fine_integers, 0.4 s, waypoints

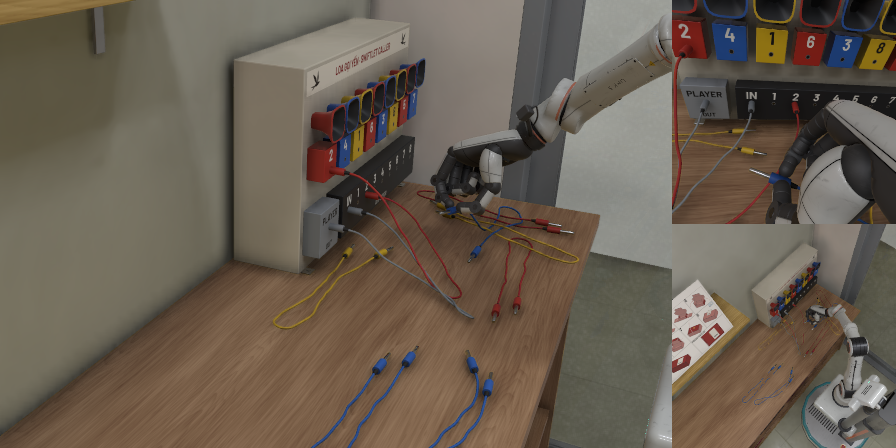R 608 -247 98, 16 43 -89, 94 -33 1, 0, tips 25 51 155, 26 78 157, 9 62 91, -14 58 81, -31 58 73. Base. Camera 173 1243 684, 39 -84 -37, -90 -43 4
60817,-24657,9830,-22972,-16353,-5743,0,2494,5086,15473,2615,7845,15721,911,6222,9074,-1426,5840,8093,-3055,5835,7341,0,0,0

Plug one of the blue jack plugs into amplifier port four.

64760,-22688,16478,-25513,-13075,-6314,10,2604,6184,14958,2804,6805,15180,911,6324,8867,-1450,6165,7906,-3037,5907,7210,3,3,1
